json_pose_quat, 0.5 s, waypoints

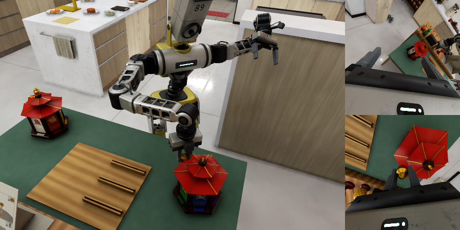R 539 -197 276, 0 0 -100, 5 100 0, 29. L 304 310 496, 74 -32 -59, -15 -94 32, 110. Base. Camera 1049 -472 953, -71 31 -63, 37 93 3
{"right": {"position": [0.539, -0.197, 0.276], "rotation": [0.002, -0.027, -1.000, -0.001], "gripper": 0.029}, "left": {"position": [0.304, 0.310, 0.496], "rotation": [0.179, 0.891, -0.002, 0.417], "gripper": 0.110}, "base": [0.000, 0.000, 0.000]}

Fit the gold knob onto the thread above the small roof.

{"right": {"position": [0.560, -0.121, 0.295], "rotation": [0.000, 0.056, -0.998, -0.002], "gripper": 0.022}, "left": {"position": [0.304, 0.311, 0.496]}}
